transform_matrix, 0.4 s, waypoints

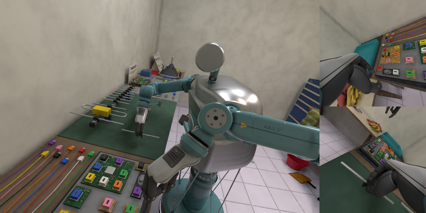R 431 -4 850, 0 0 -100, 26 97 0, 12, tips 15 32 124, 23 60 125, 6 60 125. L 385 471 1016, 0 0 -100, -86 -50 0, 21, tips 15 -22 124, 15 -72 125, 7 -43 74. Base. Camera 451 733 1376, -12 -89 -44, -99 7 14
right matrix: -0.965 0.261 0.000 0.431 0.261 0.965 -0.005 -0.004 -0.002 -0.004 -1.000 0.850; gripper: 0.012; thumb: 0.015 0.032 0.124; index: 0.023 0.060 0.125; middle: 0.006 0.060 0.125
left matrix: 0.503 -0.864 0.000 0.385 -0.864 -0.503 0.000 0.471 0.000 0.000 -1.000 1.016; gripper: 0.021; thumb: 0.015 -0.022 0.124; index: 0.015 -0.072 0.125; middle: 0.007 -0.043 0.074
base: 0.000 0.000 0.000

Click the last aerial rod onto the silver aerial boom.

right matrix: -0.966 0.260 0.001 0.510 0.260 0.966 -0.003 -0.111 -0.002 -0.003 -1.000 0.951; gripper: 0.000; thumb: 0.018 0.054 0.115; index: 0.022 0.048 0.121; middle: 0.006 0.051 0.121
left index: 0.015 -0.072 0.126
